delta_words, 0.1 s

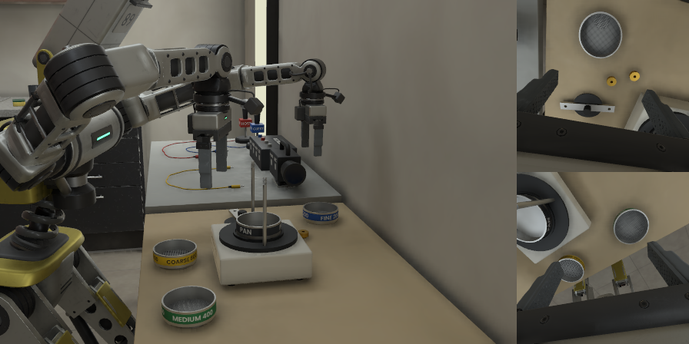R -84 254 949, 0 100 0, -16 0 -99, 110. L 146 299 1392, 0 100 -1, 19 -1 -98, 110. Base. Camera 1298, 0 26 97, 100 0 0

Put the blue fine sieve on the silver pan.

R left 18 down 56 near 27 cw 5 L right 20 down 58 away 11 ccw 1 B500500500
